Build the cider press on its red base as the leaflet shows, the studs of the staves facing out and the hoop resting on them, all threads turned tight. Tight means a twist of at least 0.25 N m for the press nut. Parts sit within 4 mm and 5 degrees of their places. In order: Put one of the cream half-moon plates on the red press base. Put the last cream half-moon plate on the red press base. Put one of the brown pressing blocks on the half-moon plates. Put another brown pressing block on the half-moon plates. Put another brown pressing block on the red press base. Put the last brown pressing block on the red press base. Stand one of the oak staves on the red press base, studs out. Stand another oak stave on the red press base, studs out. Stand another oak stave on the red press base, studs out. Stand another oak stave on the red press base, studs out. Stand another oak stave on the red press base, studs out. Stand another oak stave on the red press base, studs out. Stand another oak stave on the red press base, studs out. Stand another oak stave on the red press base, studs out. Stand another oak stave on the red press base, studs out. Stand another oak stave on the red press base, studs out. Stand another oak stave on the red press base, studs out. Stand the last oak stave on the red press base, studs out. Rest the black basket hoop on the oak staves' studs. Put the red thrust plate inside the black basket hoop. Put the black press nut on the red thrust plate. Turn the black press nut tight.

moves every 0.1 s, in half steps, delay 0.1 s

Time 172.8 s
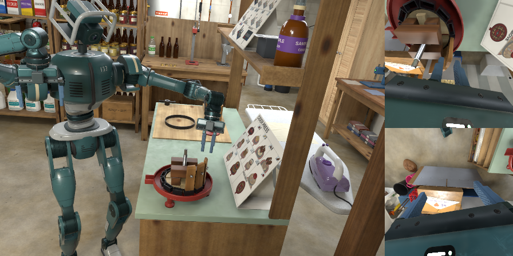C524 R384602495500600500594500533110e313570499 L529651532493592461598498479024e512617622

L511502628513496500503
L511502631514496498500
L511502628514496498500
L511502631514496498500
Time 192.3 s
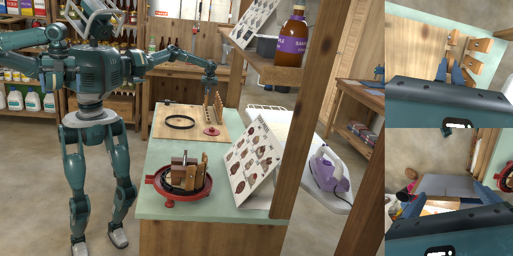C524 R385602533500600500594500533110e314570536 L542667774499597524600500504011e476595732

L496434442500518500500e463452512
L496462409500526500500e459456512
L495486384500532500500e461462508
L493498372499536502500e471474506
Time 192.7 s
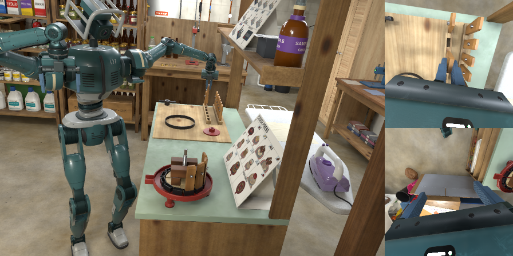C524 R385602533500600500594500533110e314570536 L541655760503597525599500489011e468585734

L491502366499538502500
L491502366499540502500
L490502367499540502500
L491504366497538500500e509496494
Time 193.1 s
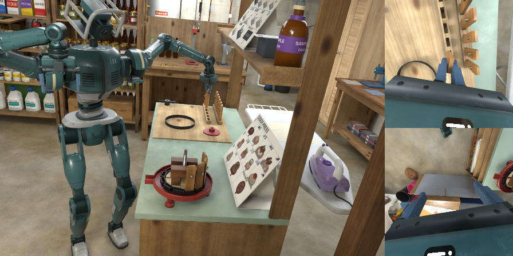C524 R385602533500600500594500533110e314570536 L540654732509597523592501461011e464579734

L489504364497538500500e516506495
L489502364499538502500e527506490
L491502366499538502500e539510484
L491504366499538502500e547514480
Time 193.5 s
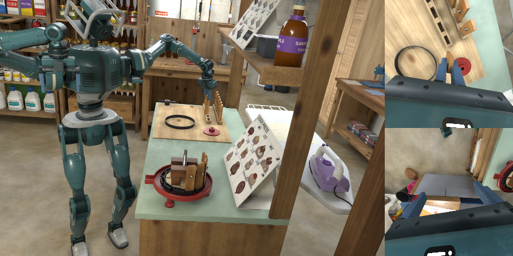C524 R385602533500600500594500533110e314570536 L538655704515597519578501437011e467579733

L490502367500540500500e552520477
L490500367500540500500e560526470
L491500368499538502500e568536463
L490502367499538502500e572544454
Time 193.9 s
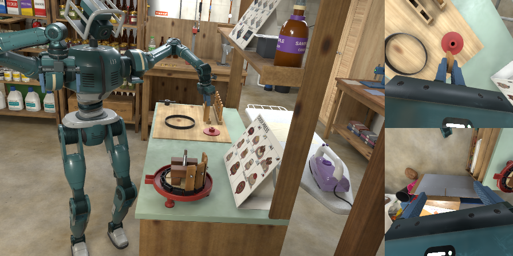C524 R385602533500600500594500533110e314570536 L536655675520597514556501417011e479583727

L490502367498538499500
L490502367498538499500
L490500367499538502500
L491502368499538502500
